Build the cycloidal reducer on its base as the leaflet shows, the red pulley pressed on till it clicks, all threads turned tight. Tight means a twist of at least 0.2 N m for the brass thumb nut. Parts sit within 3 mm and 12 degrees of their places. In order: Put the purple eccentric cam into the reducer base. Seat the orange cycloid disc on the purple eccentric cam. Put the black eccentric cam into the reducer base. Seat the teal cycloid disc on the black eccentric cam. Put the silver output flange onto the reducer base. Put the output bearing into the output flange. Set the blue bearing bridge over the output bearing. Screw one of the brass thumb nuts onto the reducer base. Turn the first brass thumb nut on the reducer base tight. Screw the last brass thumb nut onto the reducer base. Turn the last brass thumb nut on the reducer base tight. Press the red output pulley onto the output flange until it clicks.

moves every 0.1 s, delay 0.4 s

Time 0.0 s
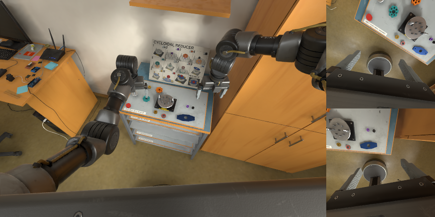C557 R558648372500600500600500505110e598552334 L462656378500600500600500505110e447616303

hold
B500500503
B500500510
B500500521
R498500500 L498500500 B500500532
B500500542
B500500551
R498499500 L498500499 B500500560
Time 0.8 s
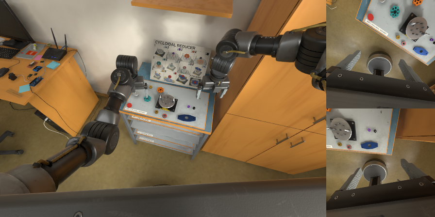C557 R558648372500600500600500505110e598552333 L462656378500600500600500505110e447616303

B500500566
B500500571
R499500500 B500500576
B500500580
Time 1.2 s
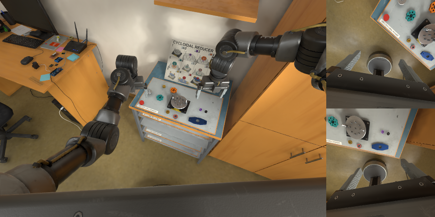C557 R558649372500600500600500505110e600552332 L462656378500600500600500505110e449616304

B500500581
B500500582
B500500580
B500500579
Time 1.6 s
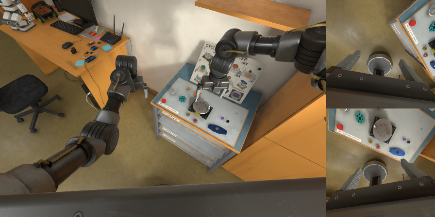C557 R558649372500600500600500505110e600552331 L462656378500600500600500505110e449616304

B500500575
B500500570
B500500562
B500500555
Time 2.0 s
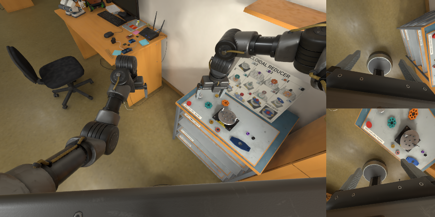C557 R558649372500600500600500505110e600552331 L462656378500600500600500505110e449616304

B500500546
R502499499 B500500537
L502500500 B500500527
B500500517
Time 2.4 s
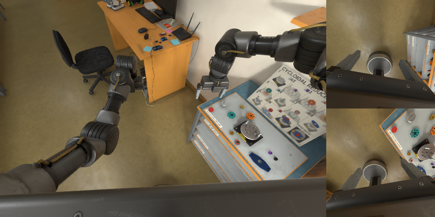C557 R558649372500600500600500505110e597552334 L462656378500600500600500505110e447616303

R502500499 L502499500 B501500507
B507500501
B516500499
B528500499
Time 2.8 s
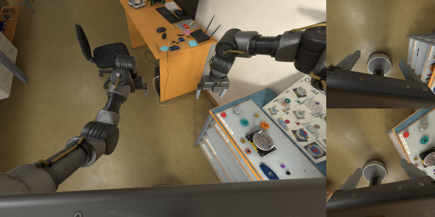C557 R558648372500600500600500505110e598552333 L462656378500600500600500505110e448616303

B538500499
R499503505 B547500499
B555500499
B559500500
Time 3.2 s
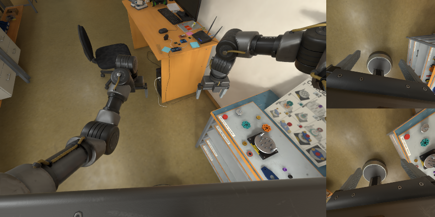C556 R558648372500600500600500505110e597552334 L462655379500600501600500505110e447616303

B562500500
B563500500
B562500499
B558500499
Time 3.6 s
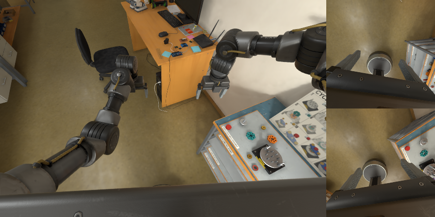C557 R558648372500600500600500505110e598552331 L462656378500600500600500505110e448616300

B552500500
B544500500
B535500500
B525500500
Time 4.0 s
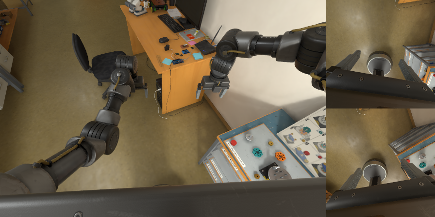C557 R558649371500600500600500505110e598552330 L462656378500600500600500505110e447616299

B514500500
B505500496
B500500484
B499500468
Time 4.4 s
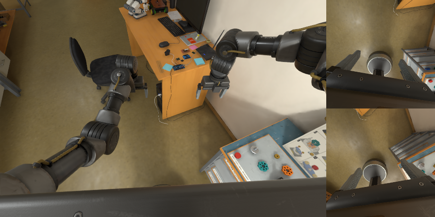C557 R558649371500600500600500505110e598552331 L462656377500600500600500505110e447616301

R503500499 L503499499 B500500452
R504501500 L504500501 B500500440
B500500431
L502500501 B500500430
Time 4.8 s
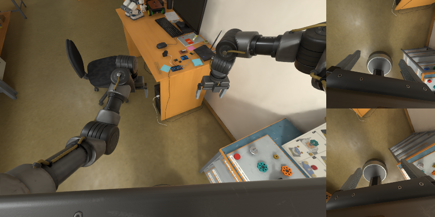C557 R559648371500600500600500505110e597552335 L463656378500600500600500505110e447616302

B500500432
B500500440
B500500450
L498500500 B500500466
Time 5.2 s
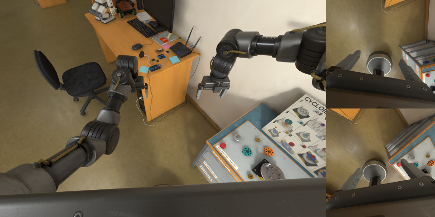C557 R559649371500600500600500505110e595552336 L463656378500600500600500505110e445616301

R498500501 B500500483
L497501500
R497499501 L496500499
hold
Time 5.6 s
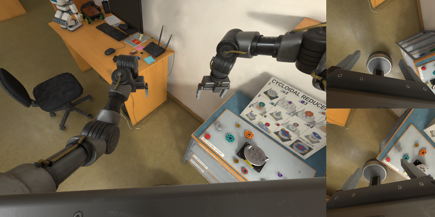C557 R559648371500600500600500505110e596552335 L463656378500600500600500505110e446615303

hold
hold
hold
R500502500 L500502500
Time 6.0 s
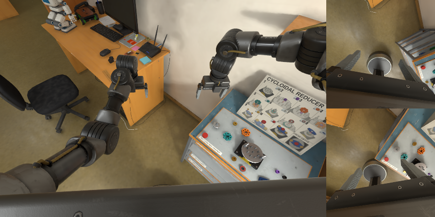C557 R558648372500600500600500505110e598552334 L462656378500600500600500505110e448616303

R499508500e500508500 L499508500e500508500
R499516500e500516500 L499516500e500517500
R500523499e500523500 L500523500e500523500
R500527500e500525500 L501527501e500523499
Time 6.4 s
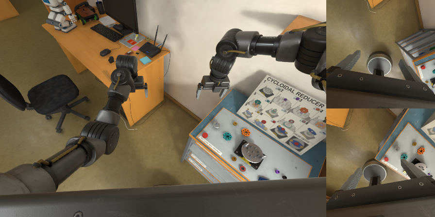C557 R558648372500600500600500505110e597552334 L462656378500600500600500505110e447616303

R501527500e499525500 L500526500e500523499
R500523500e500523500 L500523499e500522499
R499519500e500521500 L500520499e500521500
R500521499e500522500 L499521500e500521500
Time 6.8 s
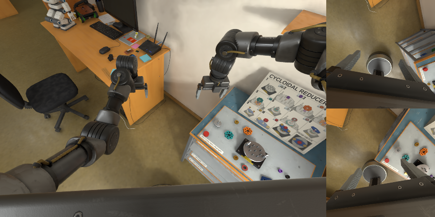C557 R558650372500600500600500505110e597553334 L462657378500600500600500505110e447616303

R500521500e500521500 L499521500e500521500
R500520500e500520500 L500520500e500520500
R500519500e500519500 L501519500e500521500
R500519499e501520500 L500519500e500522501
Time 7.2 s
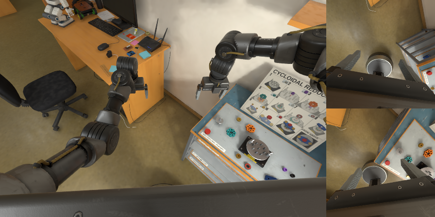C557 R558650372500600500600500505110e597554334 L462658378500600500600500505110e447616303

R500516500e501519500 L500517500e500522501
R500511500e501513500 L500511500e500516501
hold
hold
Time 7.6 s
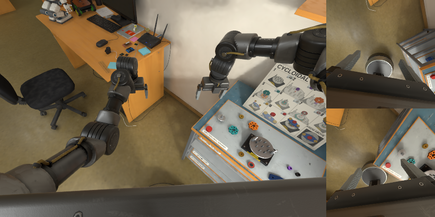C557 R558650372500600500600500505110e597552334 L462657378500600500600500505110e447615303

hold
hold
hold
R505501496500500500460
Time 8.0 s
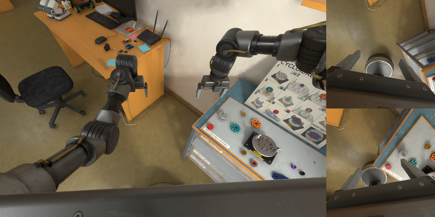C557 R558648372500600500600500505110e598552334 L462655378500600500600500505110e447616303

R513502490500499500460
R526504479500498500460 L500500499
R537506470500497500460
R546507464500496500460
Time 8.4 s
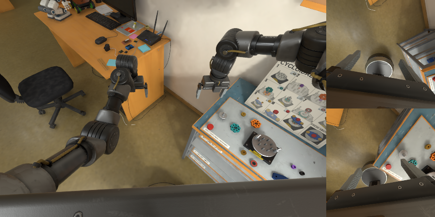C557 R559648371500600500600500505110e599552333 L462656378500600500600500505110e447616303

R549507462500495500460
R551508460500495500474e548500465
R550508460500496500500e545499462
R550507460500496500500e543498459
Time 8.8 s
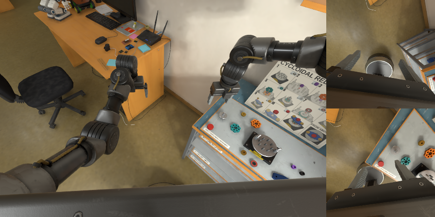C557 R571650362500600500600500508072e609553329 L462656378500600500600500505110e447616303

R550508460499496500500
R551508461499496500500
R551507461500495500500
R551508459500495500500
